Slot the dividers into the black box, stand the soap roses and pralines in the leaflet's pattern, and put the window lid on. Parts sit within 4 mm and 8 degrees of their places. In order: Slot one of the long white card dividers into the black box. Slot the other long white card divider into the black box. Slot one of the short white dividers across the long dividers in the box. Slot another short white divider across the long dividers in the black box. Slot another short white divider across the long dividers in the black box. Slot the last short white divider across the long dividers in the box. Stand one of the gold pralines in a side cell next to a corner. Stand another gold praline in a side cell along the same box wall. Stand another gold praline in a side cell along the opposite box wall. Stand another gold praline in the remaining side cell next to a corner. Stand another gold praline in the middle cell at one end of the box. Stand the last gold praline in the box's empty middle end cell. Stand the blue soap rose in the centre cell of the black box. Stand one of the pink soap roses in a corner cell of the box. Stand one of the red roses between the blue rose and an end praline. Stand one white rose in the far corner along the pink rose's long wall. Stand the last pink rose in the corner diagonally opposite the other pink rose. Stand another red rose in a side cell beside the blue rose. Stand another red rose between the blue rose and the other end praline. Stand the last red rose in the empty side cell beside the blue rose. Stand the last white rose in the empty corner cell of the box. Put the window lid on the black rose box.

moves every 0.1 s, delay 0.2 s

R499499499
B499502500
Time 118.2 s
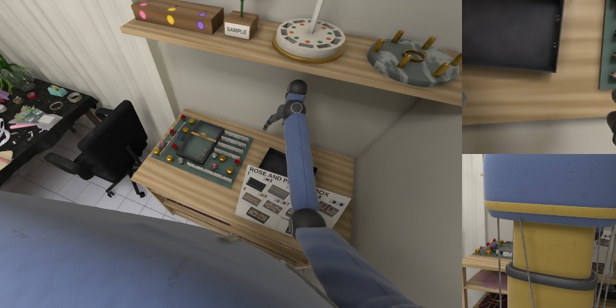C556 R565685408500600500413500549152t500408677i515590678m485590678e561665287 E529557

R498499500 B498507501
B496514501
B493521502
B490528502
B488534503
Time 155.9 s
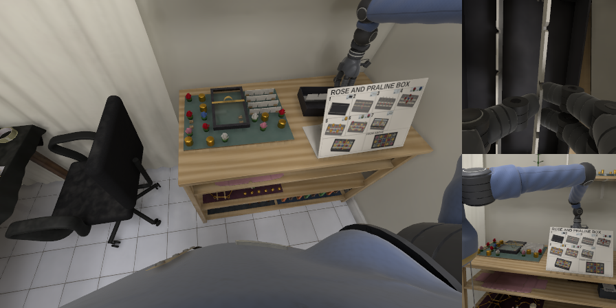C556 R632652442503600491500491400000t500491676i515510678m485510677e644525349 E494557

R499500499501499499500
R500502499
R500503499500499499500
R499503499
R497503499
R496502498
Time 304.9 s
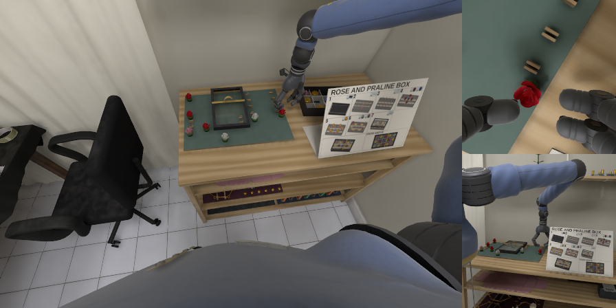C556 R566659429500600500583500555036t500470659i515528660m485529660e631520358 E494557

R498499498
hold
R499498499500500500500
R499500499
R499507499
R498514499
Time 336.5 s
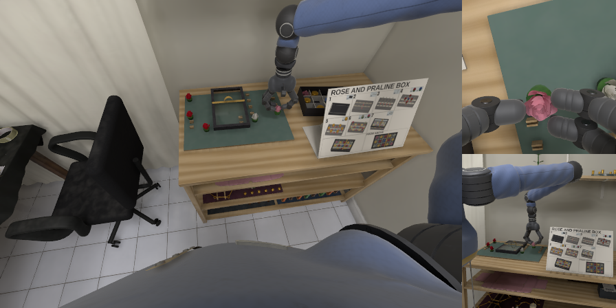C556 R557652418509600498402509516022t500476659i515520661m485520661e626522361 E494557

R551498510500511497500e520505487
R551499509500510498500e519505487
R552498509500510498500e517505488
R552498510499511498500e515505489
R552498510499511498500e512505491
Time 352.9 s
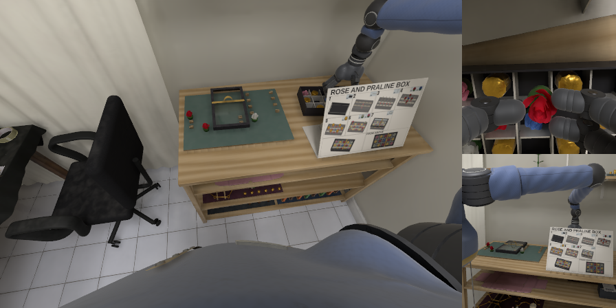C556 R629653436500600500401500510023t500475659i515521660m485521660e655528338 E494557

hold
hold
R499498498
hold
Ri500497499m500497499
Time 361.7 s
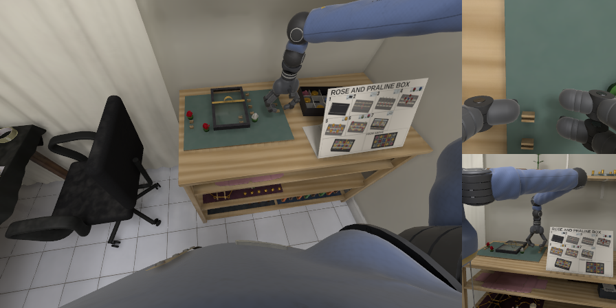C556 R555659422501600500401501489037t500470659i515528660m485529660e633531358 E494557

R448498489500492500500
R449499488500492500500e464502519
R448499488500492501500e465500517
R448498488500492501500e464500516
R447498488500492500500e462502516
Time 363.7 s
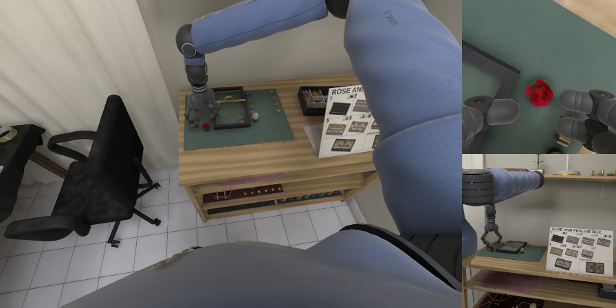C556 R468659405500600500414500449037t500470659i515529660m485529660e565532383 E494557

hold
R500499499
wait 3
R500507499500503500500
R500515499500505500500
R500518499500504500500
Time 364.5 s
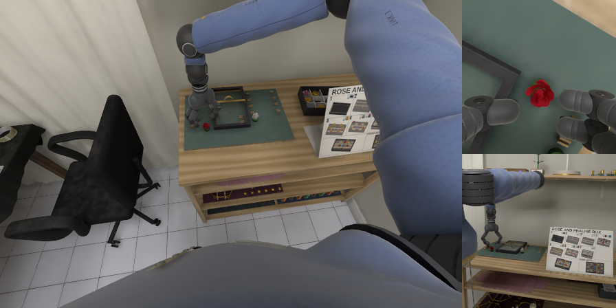C556 R468659405500600500414500449037t500470659i515529660m485529660e565532383 E494557

R499515499
R499508499
hold
hold
Rt500504500i500496500m500496500
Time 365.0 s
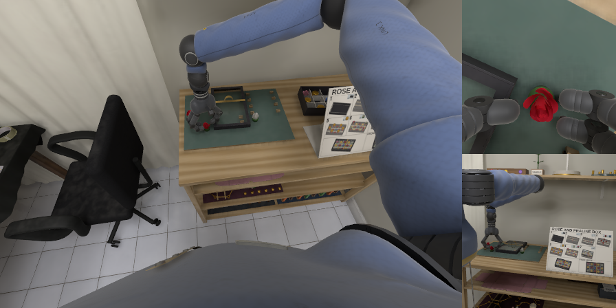C556 R469667405500600500411500454037t500470659i515529660m485529660e565538383 E494557

Rt500505500i500495500m500495500
Ri500495500
Rt500503500i500495500m500495500
Rt500502500i500495500m500495500
Rt500502500i500495500m500495500
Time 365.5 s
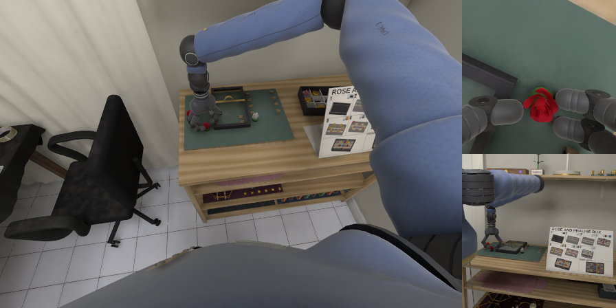C556 R469667405500600500411500454028t500474659i515524660m485525660e565538384 E494557

Rt500498500i500495500m500499500
Rt500500499i500499499
Rt500503498i500498499m500498499
Rt500503498i500501499m500499499
Rt500502499
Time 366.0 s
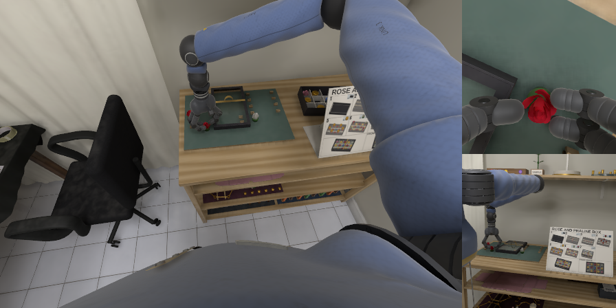C556 R469667405500600500411500454024t500474659i515520661m485521660e565538384 E494557

Ri500500499
hold
Rt500502500i500498499m500497499
hold
R499497499
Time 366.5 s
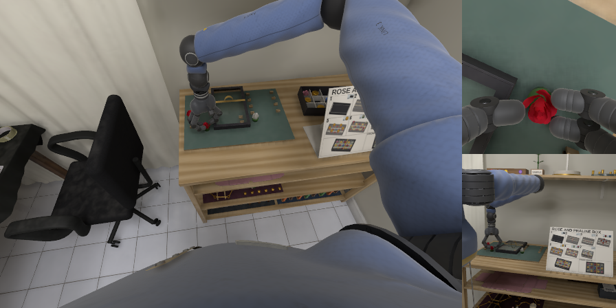C556 R469667405500600500411500454024t500475658i515521660m485522660e565538384 E494557

R499489499i500498500
R500479499e502487499
R501468500500499500500e504479498
R505462501500497500500
R523473506500494500500
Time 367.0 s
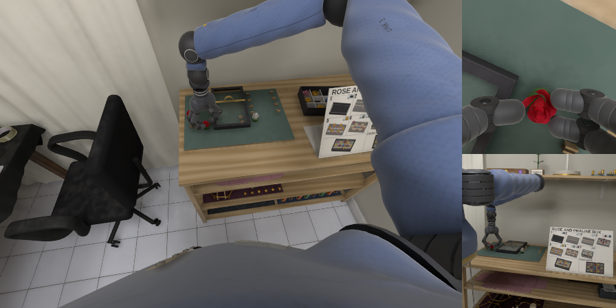C556 R469663405500600500411500454023t500475659i515520660m485521660e566535383 E494557

R542487513500490500500t500503499i500498499
R552496516499488500500e541491492
R552498516499488499500t500504499i500497499m500497499
R550498515500487499500
R550498514500486500500m500496499
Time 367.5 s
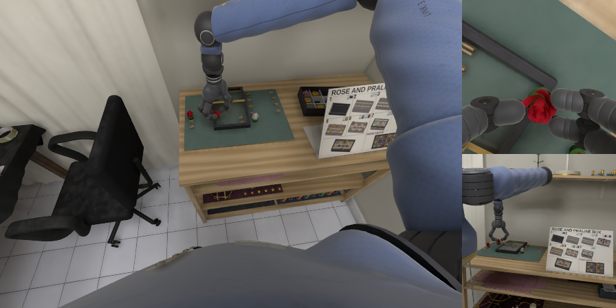C556 R485652410499600500419500441023t500475659i515520660m485521660e581526380 E494557

R552498515500485500500t500504498e537494488
R552499515500485499500e533493488
R551498515500485499500e531495488
R551498516500484499500e531496487
R551499515500484499500e530495486
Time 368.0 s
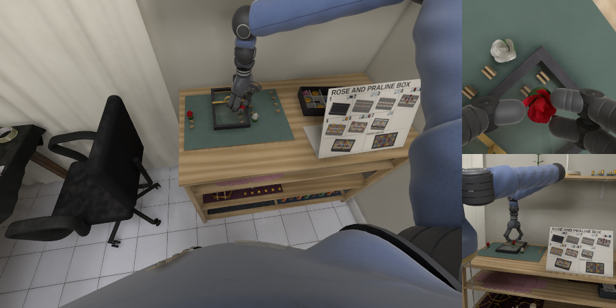C556 R514652418500600500438499422023t500475659i515520660m485521660e602522373 E494557

R551499515500484500500e528496486
R551498516501484500500
R551498515501484499500
R551498515500484499500e526506487
R550498515500484499500e527512487
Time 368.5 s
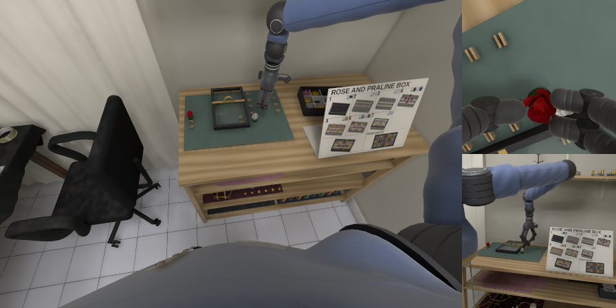C556 R542652427499600500465499406023t500475659i515520660m485521660e618519365 E494557

R551499515501485499500e523509488
R551499515500485499500e519506489
R550498515500485500500e520512489
R551498515501485500500e519512489
R551498515501486499500e513507492
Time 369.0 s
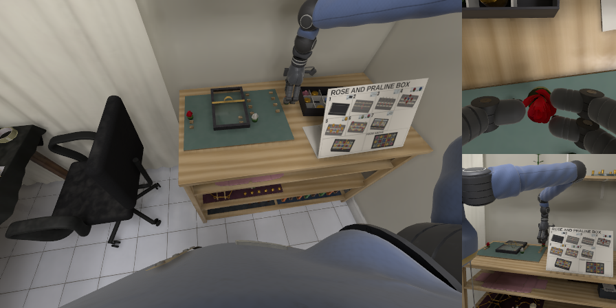C556 R571653436500600500495500400023t500475659i515520660m485521660e631522358 E494557

R551498515500487499500
R550498515500487499500e510513495
R549499514501488499500e509512495
R541500512501491499500e504508498
R532500510501493499500e500506501
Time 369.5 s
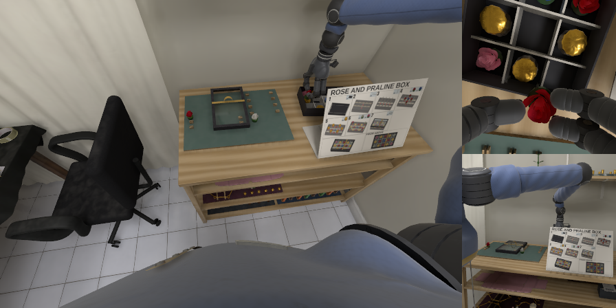C556 R600653445500600499522499402023t500475659i515520660m485521660e640526352 E494557

R521503506501496499500e498506503
R510505502500498500500
R503502500
R500500499501500499500
R500498499501500499500
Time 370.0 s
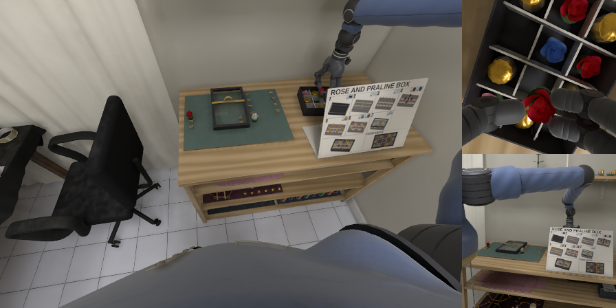C556 R616655450500600500533500406023t500475659i515520660m485521660e642528351 E494557

hold
R498499499
R498504499
R498509500
R499515500e496518506
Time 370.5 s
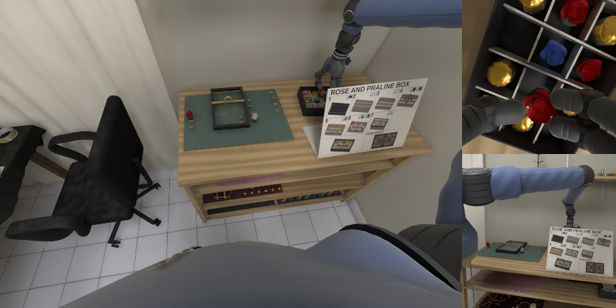C556 R616655450500600500533500406023t500475659i515520660m485521660e642528351 E494557

R499518500e498524505
R500518498e499523504
R499514498e497514504
R499510499
R499506499
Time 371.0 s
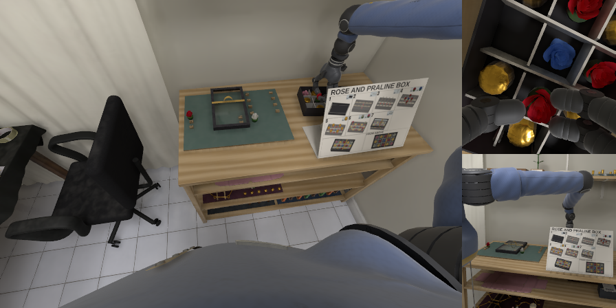C556 R616664450500600500533500406023t500475659i515520660m485521660e642536352 E494557

R499501499
hold
hold
R499499499
Rt500502499i500498499m500498499
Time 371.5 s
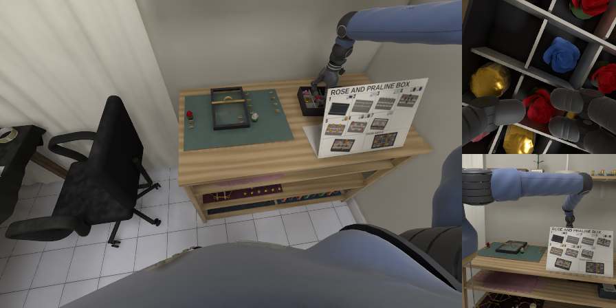C556 R616668450500600500533500406023t500475659i515520660m485521660e641538353 E494557

Rt500499500i500501500m500501500
Rt500498500i500502500m500502500
Rt500496500i500504500m500504500
Rt500495500i500505500m500505500
Rt500493500i500507500m500508500
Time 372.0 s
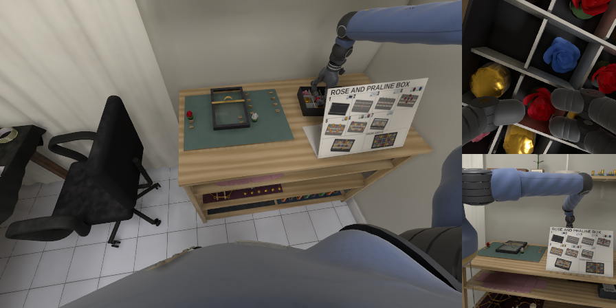C556 R616668450500600500533500406024t500475659i515521660m485522660e641538353 E494557

Rt500494501m500508500
Rt500495501
Rm500504501
Ri500502500
Rt500499500
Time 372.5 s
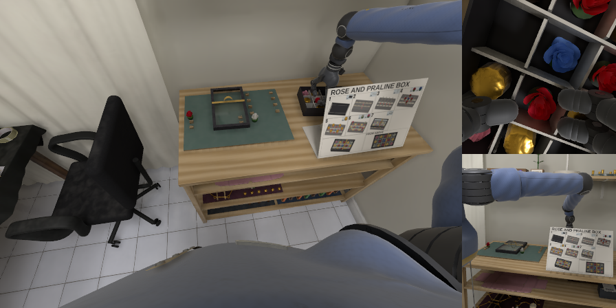C556 R616668450500600500533500406039t500468659i515528660m485530660e641538353 E494557

Rm500501501
Rt500501500
Rm500500501
Rt500502500
Rt500502500
Ri500499500m500500501
R499493499m500500501
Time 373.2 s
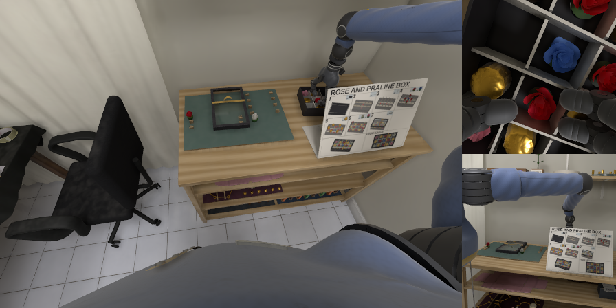C556 R616668450500600500533500406039t500468659i515529660m485530660e641538353 E494557

R499484499t500501500m500499501
R491478497t500501500m500499500
R478479495500499500500
R463485494
R452493492
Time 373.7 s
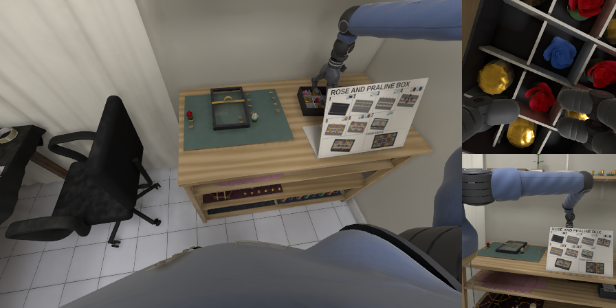C556 R614663450500600500533500406037t500469659i515528660m485529661e642535352 E494557

R447498491499499500500
R446499491e481500514
R445498490500499500500e479499515
R445497490500498500500e480501514
R446498490500498501500e478504515
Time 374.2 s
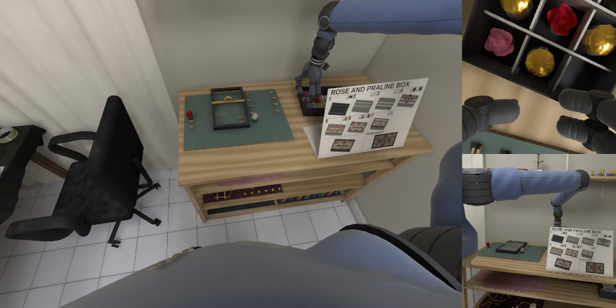C556 R589659446500600500535500406036t500470659i515528660m485529661e636533356 E494557

R447499491e477504515
R447499491500499500500e474503516
R445498491500498500500
R446498491
R446498490500498501500
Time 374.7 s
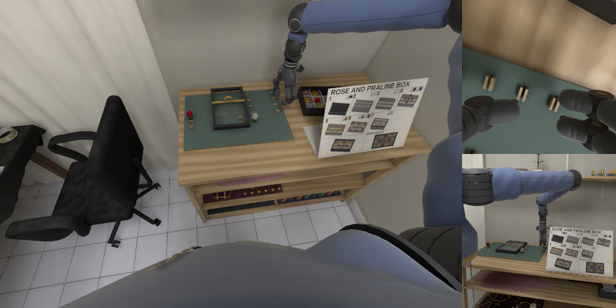C556 R560659442501600500537500407036t500470659i515528660m485529661e624533364 E494557

R445499490
R446499491500499500500e464502516
R445498491500499500500
R445497491500498500500
R446499490
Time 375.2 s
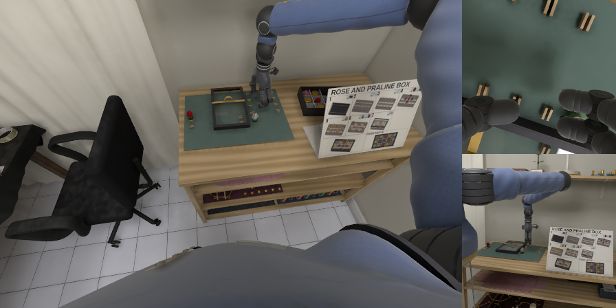C556 R530659437500600500540500408036t500470659i515528660m485529661e607534373 E494557

R446498491500498501500
R447499491
R445499490500499500500e458503510
R446499490500499500500e455503509
R445498491500498500500e456503507
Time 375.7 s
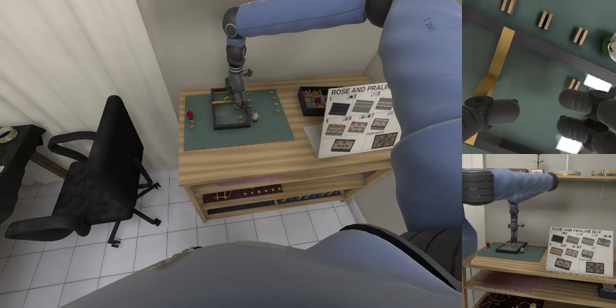C556 R501659433500600500543500410036t500470659i515528660m485529661e587536380 E494557

R446499490
R446498491e451498504
R448498491501499500500e451490501
R448498491501498500500e451497500
R453500491e458506499
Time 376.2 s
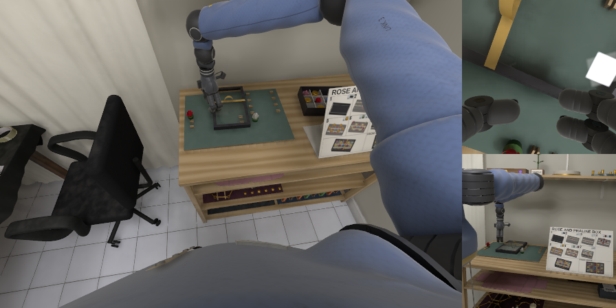C556 R471659429500600499545499410036t500470659i515528660m485529661e561535383 E494557

R461499493e464505498
R472502494
R482501497
R491502497500499501500
hold
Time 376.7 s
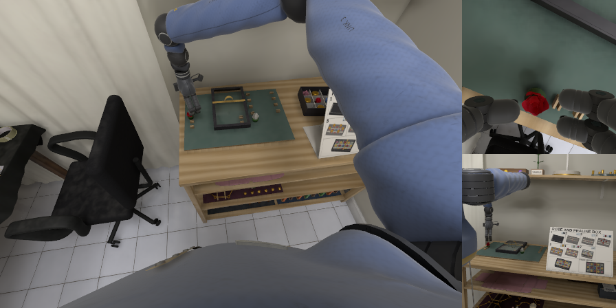C556 R449659426501600500546499411036t500470659i515528660m485529661e540534383 E494557

hold
R499500499
R499507499
R499514499
R499516500
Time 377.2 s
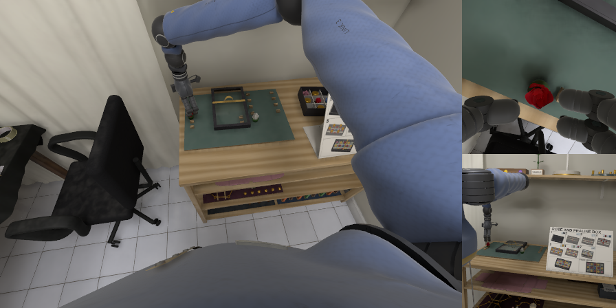C556 R446660425500600500547500412036t500470659i515528660m485529661e538536383 E494557

R499514500
R499508498
R499501498
hold
hold
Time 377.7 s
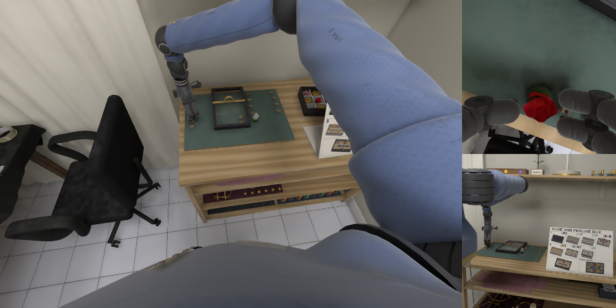C556 R446668425500600499547500412036t500470659i515528660m485529661e537541383 E494557

Rt500504500i500496500m500495499
Ri500495500m500494499
Rt500504500
Rt500503500i500495500m500495500
Rt500503500i500495500m500495500
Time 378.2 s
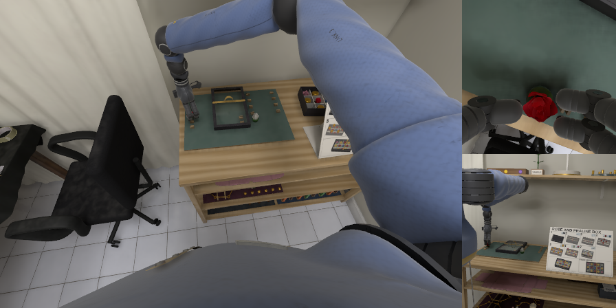C556 R446668425500600500547500412029t500473659i515525660m485525660e537541383 E494557

Rt500503500m500495500
Rt500503500i500495500m500495500
Rt500500499i500499500m500499500
Rt500502498i500499499m500499499
Rt500503497i500498498m500498498
Rt500503498
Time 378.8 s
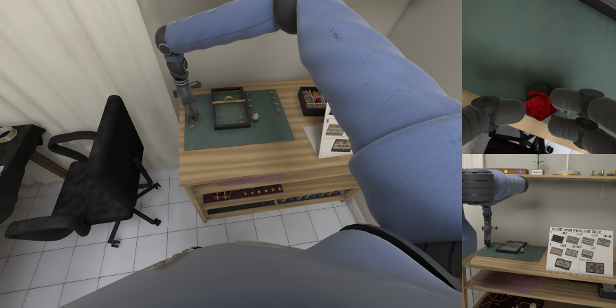C556 R446668425500600500547500412022t500475659i515520660m485520661e537540383 E494557

Rt500504499i500496499m500496499
hold
hold
R499490499
R500479499
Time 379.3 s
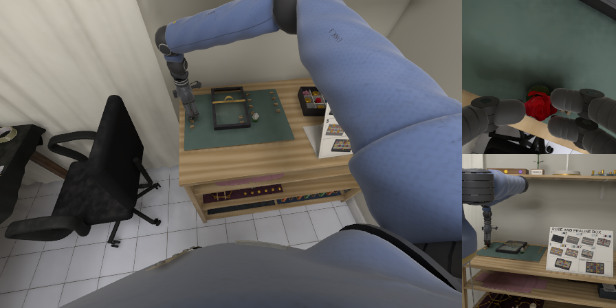C556 R446668425500600500547500412022t500475659i515520660m485520660e537541383 E494557

R501467500500501500500
R506462501500503500500
R525472504500507499500
R543486508500511499500e535494502
R552496511500513500500e542499502
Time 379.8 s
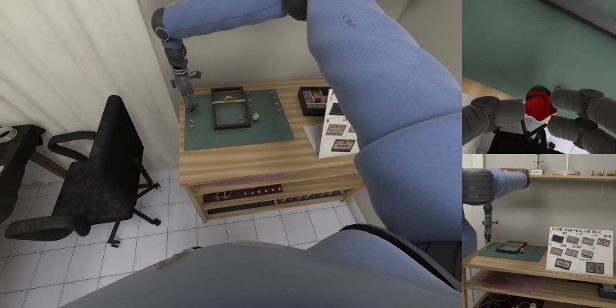C556 R449653426500600500544501410022t500475659i515520660m485520660e541533383 E494557

R553498512499513500500e544501500
R552499510499514500500e542505499
R551499510500514499500e541501497
R552499510500515499500e535490495
R552499510500516500500e534490494
